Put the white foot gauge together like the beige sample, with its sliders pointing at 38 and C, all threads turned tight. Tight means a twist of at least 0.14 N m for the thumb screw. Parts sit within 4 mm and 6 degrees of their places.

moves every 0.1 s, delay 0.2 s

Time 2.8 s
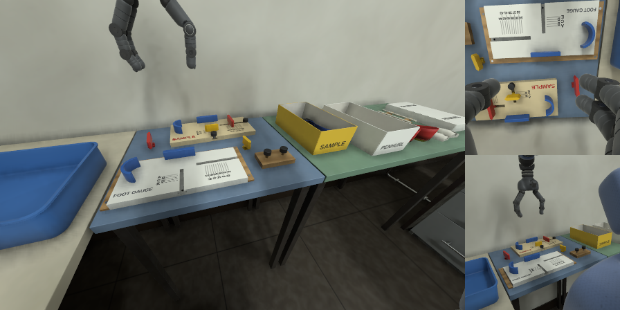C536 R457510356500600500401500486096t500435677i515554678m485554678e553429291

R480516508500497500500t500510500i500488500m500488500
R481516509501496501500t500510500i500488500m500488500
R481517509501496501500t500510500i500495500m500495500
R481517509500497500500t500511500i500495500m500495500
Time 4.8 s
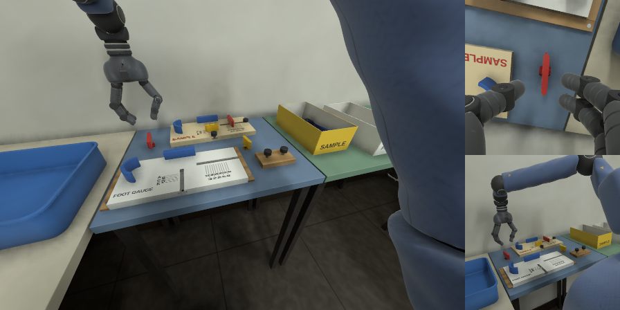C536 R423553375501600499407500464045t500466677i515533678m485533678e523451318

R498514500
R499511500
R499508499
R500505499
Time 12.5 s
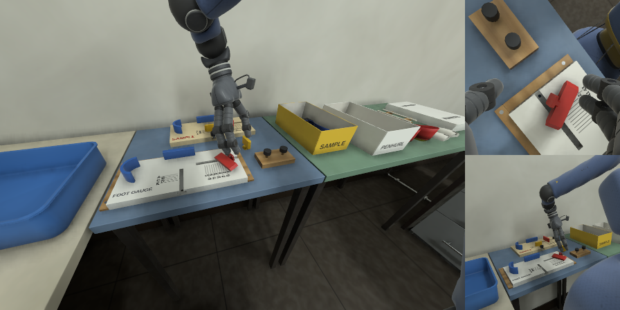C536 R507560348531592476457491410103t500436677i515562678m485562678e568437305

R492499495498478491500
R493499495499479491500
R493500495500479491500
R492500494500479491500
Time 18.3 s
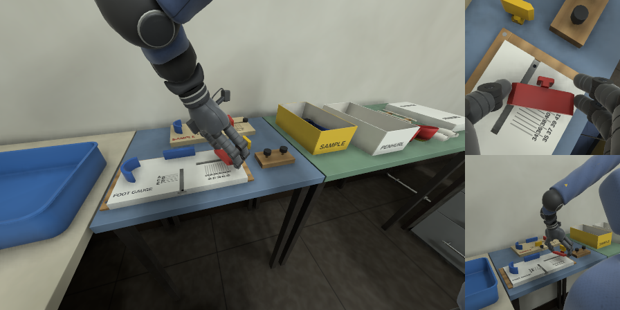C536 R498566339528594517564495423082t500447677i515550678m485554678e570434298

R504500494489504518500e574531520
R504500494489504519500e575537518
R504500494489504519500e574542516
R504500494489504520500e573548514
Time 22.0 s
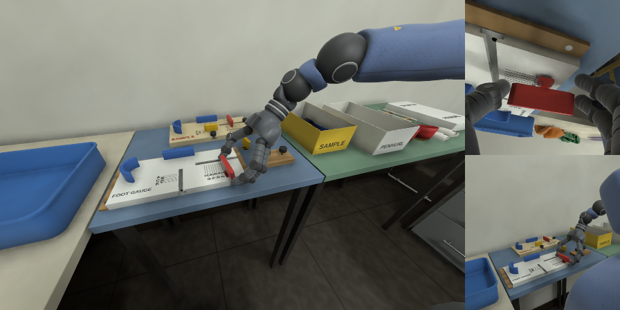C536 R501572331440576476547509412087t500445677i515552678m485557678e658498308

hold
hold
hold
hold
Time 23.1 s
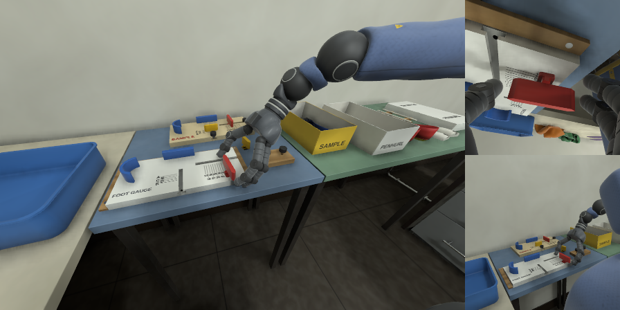C536 R501571331440576476547509412105t500436677i515563678m485563678e658497308

R498477499503500493500t500505500i500496500m500496500
R498480498504504491500t500513500i500488500m500489500
R497484498504508489500m500488500
R497489497504514487500i500488500m500488500
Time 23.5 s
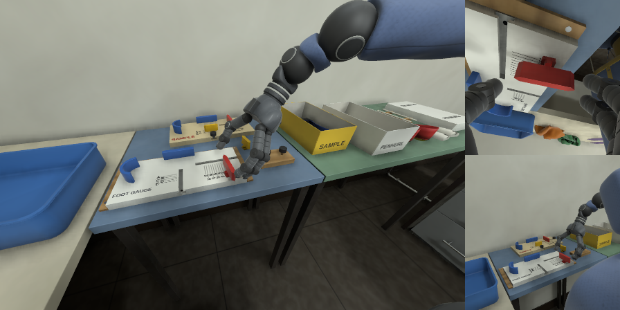C536 R501561331446582479546508412101t500438677i515561678m485562678e653486305

R496495496504520487500i500488500m500488500e477465490
R496498496502524487500t500502500i500488500m500488500e473464490
R496498496501526487500t500507500i500488500m500488500e468464493
R495498497500526486500t500511500i500489500m500489500e463464496
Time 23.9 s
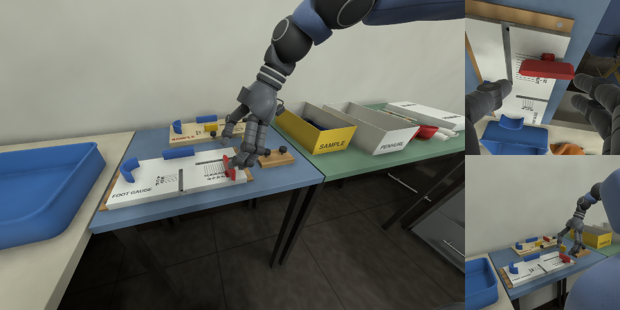C536 R500558330459591495524506403076t500448677i515546678m485547678e642470302

R495499497498526486500t500512500i500495500m500495500e458465497
R495499497497527487500t500507500i500499500m500499500e457468498
R496499497496527488500t500507499i500493499m500493499e457473501
R496499498495526489500t500504500i500498500m500497500e460479503
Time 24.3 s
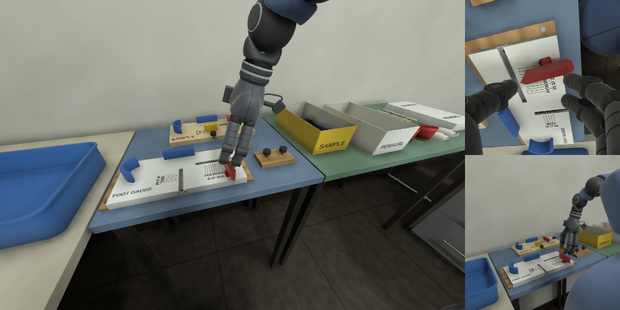C536 R499558329479598506485502401054t500459677i515535678m485536678e624454300

R496499499494526490500t500509498i500493499m500493499e465485505
R497499499495526492500t500502500i500501500m500501500e474491506
R498499499496527495500
R499499499497527497500
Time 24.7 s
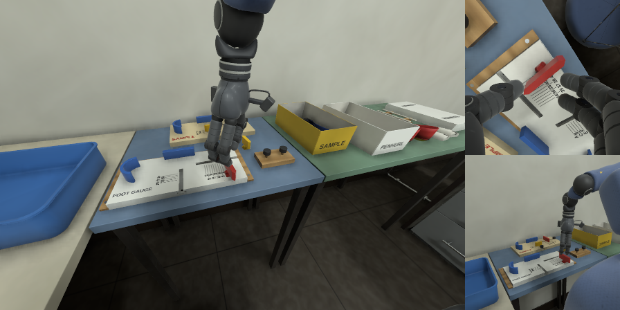C536 R499558329494600504451500413045t500465677i515532678m485532678e611448302

R500499499499526499500e498501504
R499499499500524500500
R499499498500521500500
R499500499500514500500
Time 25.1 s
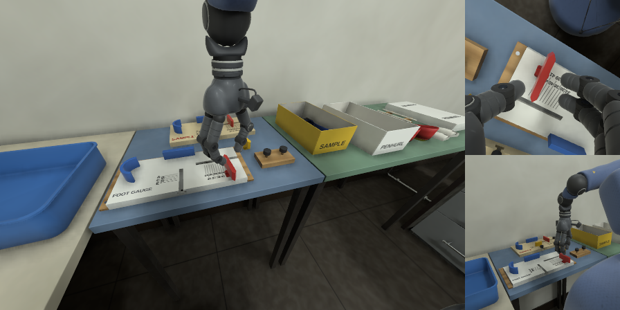C536 R499558329500600500420500440045t500466677i515533678m485533678e607447304

R499499499500508500500
R499499499500504500500
hold
hold
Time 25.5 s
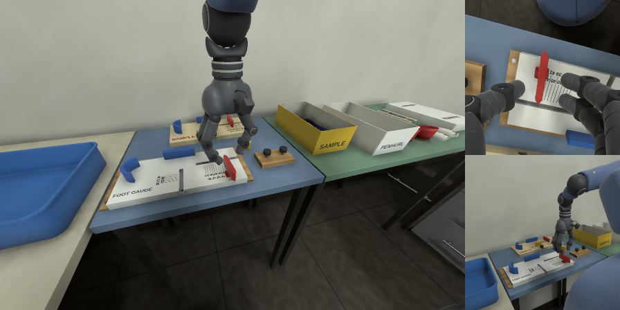C536 R499558329500600500408500460045t500466677i515533678m485533678e607448306

hold
hold
R500506499500502500500t500505500i500495500m500495500
R500514499500503500500t500509500i500491500m500491500e500505506
R500519499500503499500t500503500i500498500m500498500
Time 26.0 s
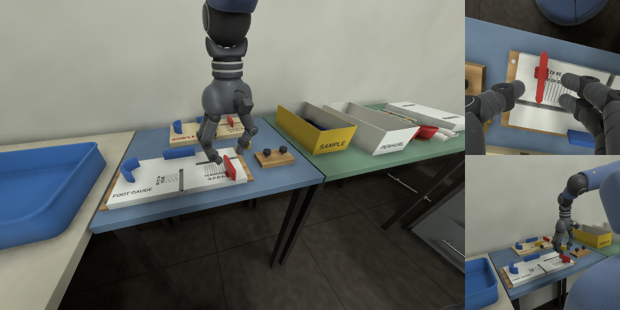C536 R499558329500600500408500462045t500466677i515533678m485533678e607449306

R500519498500503500500t500510497i500492498m500492498
R499517499t500506500i500494500m500494500
R500512499500500500500t500511500i500489500m500489500
R499505499t500509501i500491501m500490501
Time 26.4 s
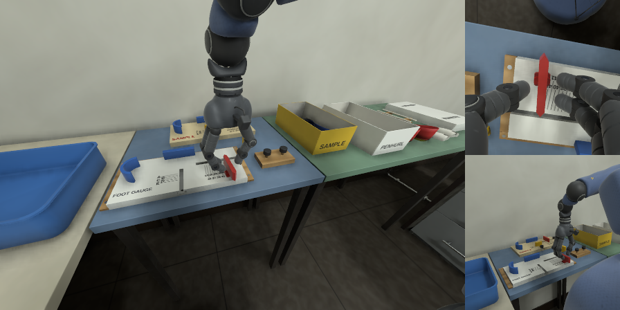C536 R499567329500600500406500466029t500474675i515526677m485526677e606451310

Rt500502500i500498500m500498500
Rt500513495i500490497m500490497
Rt500501500i500499500m500499500
Rt500510497i500492498m500491498
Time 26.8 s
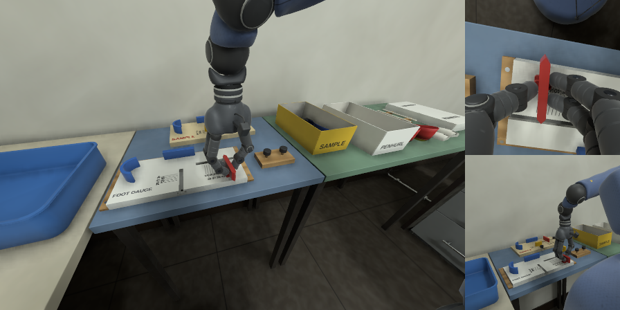C536 R499569329500600500406500466012t500483676i515517678m485517678e606452312

Rt500518492i500485494m500484494
Rt500525487i500479491m500479491
Ri500481491m500481491
Rt500523489i500481492m500481492
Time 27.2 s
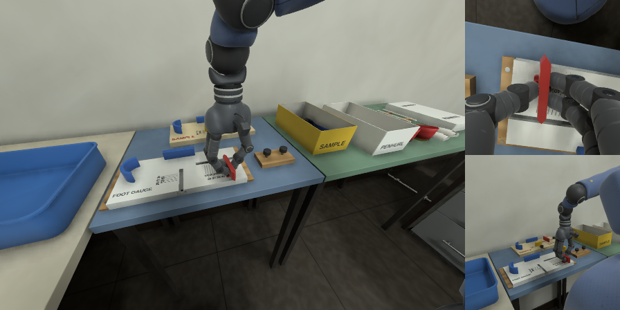C536 R499569329500600500406500466006t500486675i515515677m485515677e606452312

Rt500522489
Ri500482492m500482492
Rt500521489
R499498499t500521490i500482493
R500493500
R501488503
R508489515500502501500e512502495
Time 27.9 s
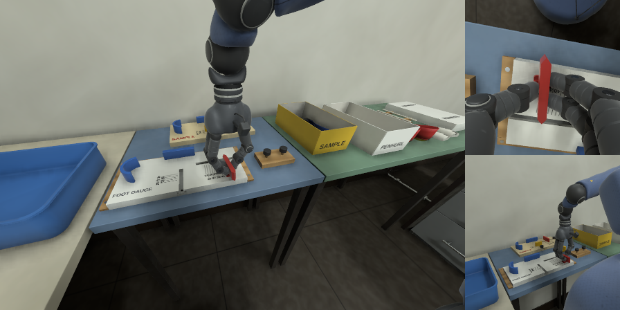C536 R499569329500600500406500466006t500486675i515515677m485514677e606452312

R515494528499504502500e519508498
R521498536499505502500t500520490i500483493m500483493e522513502
R522501539499506502500e520514504
R518505533499505501500t500519491i500484493m500484493e516513505
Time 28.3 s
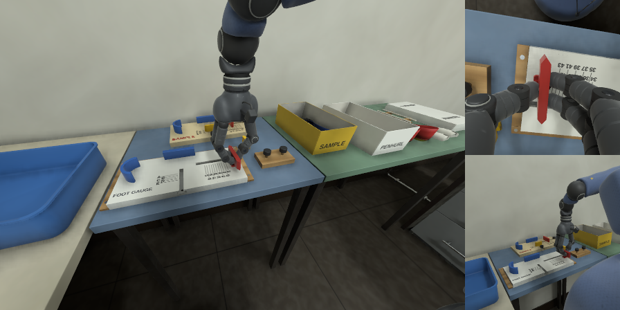C536 R504565338498600498405497469006t500486675i515514677m485514677e610453310

R512509523500503501500e511512507
R506511512501502500500e506509507
R502510503e503506506
R499506499e502504503
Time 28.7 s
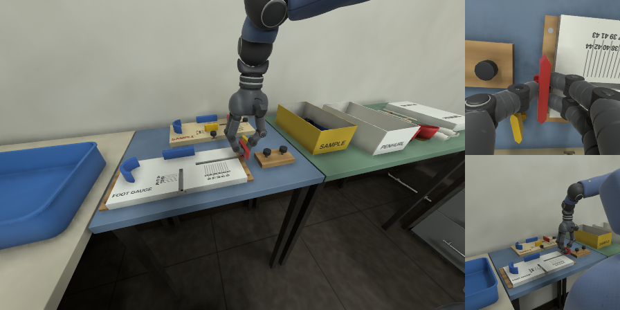C536 R512569351495600497403494476006t500486675i515515677m485514677e617460313

Re502502501
hold
hold
hold
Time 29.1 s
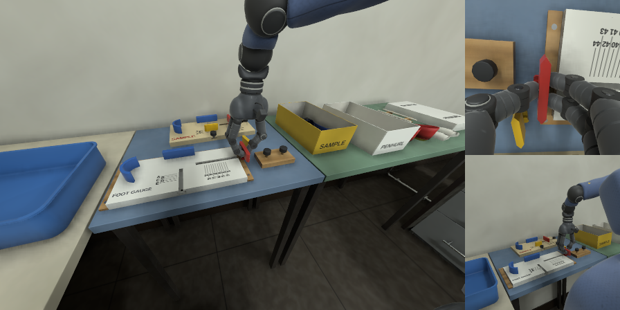C536 R512571351495600498403495476006t500486675i515515677m485514677e617460313

R497501498
R494502498
R493501498
R495500498
R496499498
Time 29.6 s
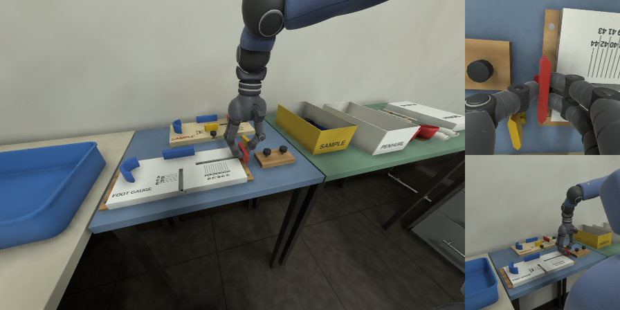C536 R510572351496600498403495476006t500486675i515515677m485515677e616460315

R497499498
R497499498
R496499498
R494499498
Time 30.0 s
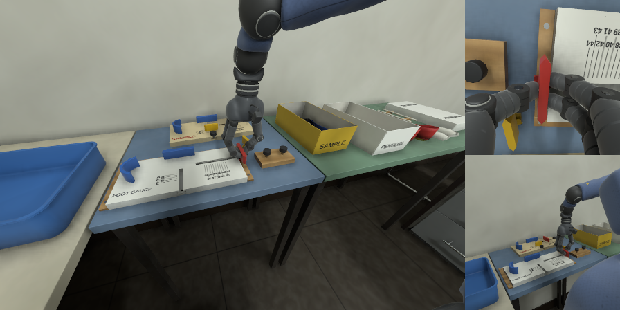C536 R509572350495600498403495476006t500486675i515515677m485514677e615460315

R494499498
R496499498
hold
hold
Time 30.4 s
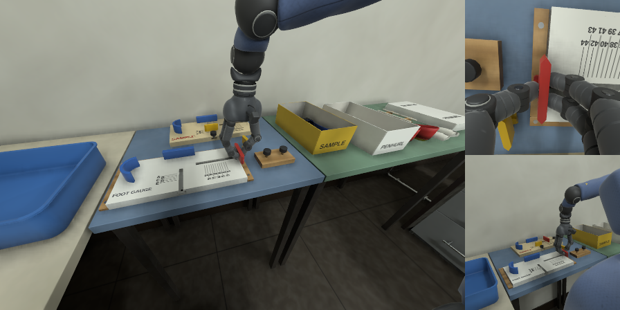C536 R507572350495600498403495476006t500486675i515515677m485514677e614460316

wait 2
R495499498
R490499497e493498503
R485499496e489496504
R482499494e487498506
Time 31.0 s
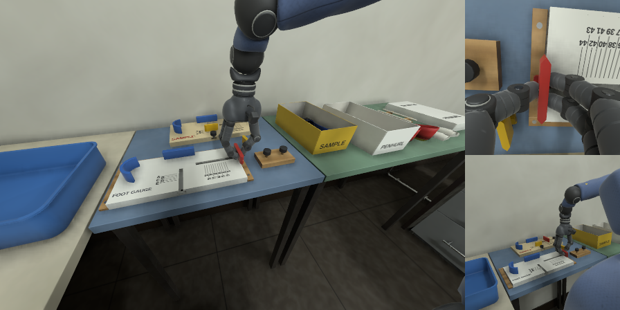C536 R506572350495600498403495476006t500486675i515515677m485514677e613460316

R478499493e485499508
R476499493e482499508
R475499493e481498508
R476499493e482499508
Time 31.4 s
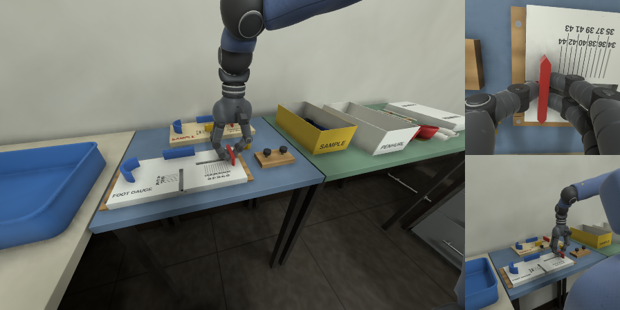C536 R499572348496600498403495476006t500486675i515515677m485514677e606458318

R480499494e485500507
R484499495e489500505
R488499496e493501504
R491499497t500514494i500487495m500488495e496502503
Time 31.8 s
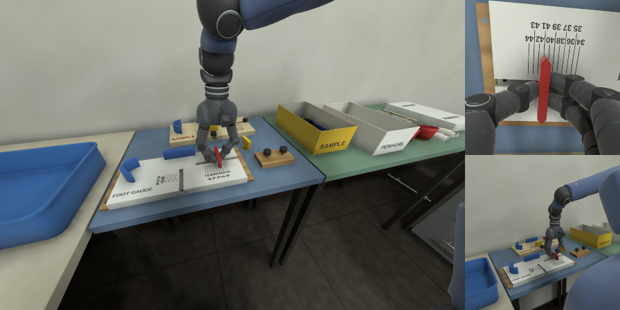C536 R488572345496600498403495476006t500486675i515515677m485514677e596456322

R495499498t500505498i500496498m500496498e499502502
Rt500499500i500501500m500501500e501501502
Rt500498500i500502500m500502500
Rt500497500i500503500m500503500
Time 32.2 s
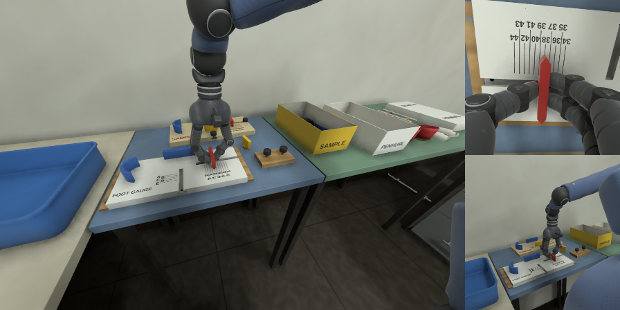C536 R485572344496600498403495476007t500485676i515515678m485515677e594456322

Rt500496500i500504500m500504500
Rm500503500
Rt500497500
Rt500497500i500502500m500502500
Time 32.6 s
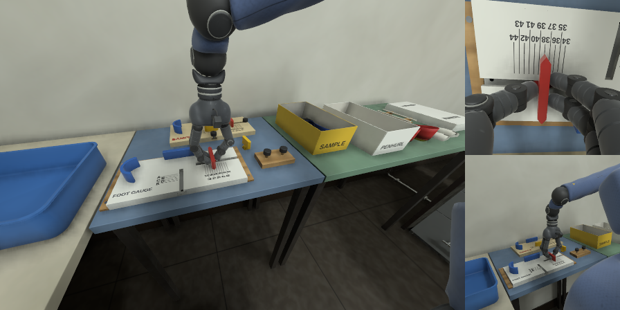C536 R485572344495600498403495476013t500482676i515518678m485518677e595456322

hold
Rt500498501
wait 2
R499491499
R500481500t500496500i500504500m500504500
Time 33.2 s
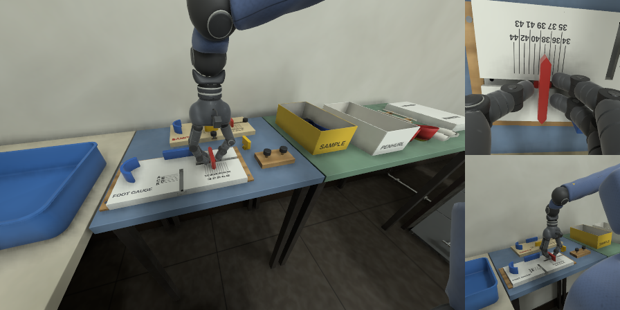C536 R485572344495600498403495476021t500477676i515521678m485521678e595456322

R506471505500499500500e508490485
R514465512500497499500t500496500e511487480
R525474522501495498500e514492483
R533487531501494498500e516497488
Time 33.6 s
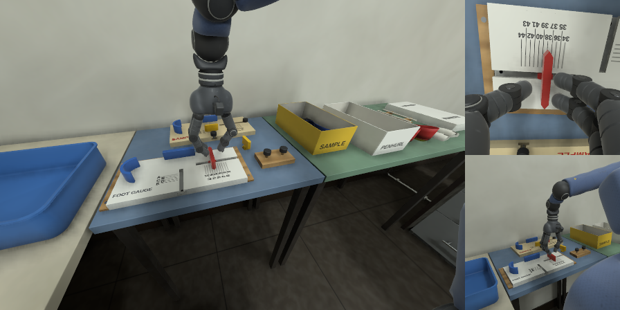C536 R487563346495600498403495475028t500474677i515524678m485524678e596454318

R537496535501494498500e516500492
R538499534502493498500e514501494
R537502532502493497500e512502496
R534505529502494497500e509503498
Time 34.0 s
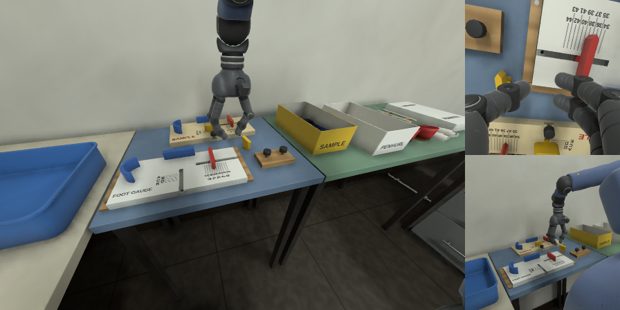C536 R505558362497600498406497465030t500473677i515525678m485525678e605452311

R521510519e506505502
R510513509501499499500
R502508502
hold
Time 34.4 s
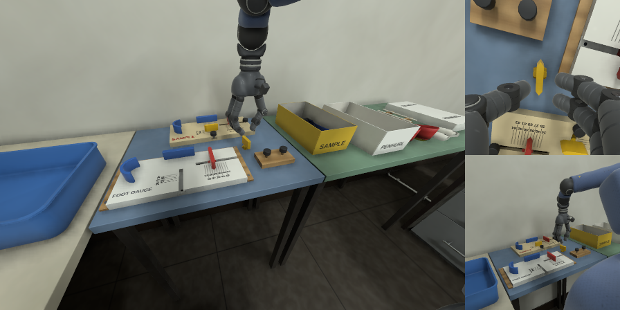C536 R515562371499600499409499459030t500473677i515525678m485525678e608454312

hold
hold
hold
R499506499
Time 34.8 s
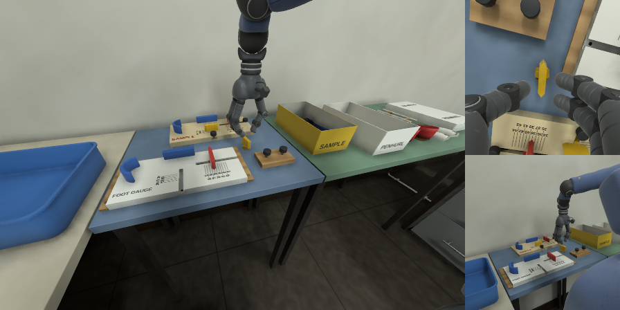C536 R515563371500600500409500459030t500473677i515525678m485525678e608454312

R499513499t500503500i500497500m500498500
R499519499t500506498i500496499m500496499
R499520498t500503500i500497500m500498500
R499516499t500510500i500491500m500491500e501506507
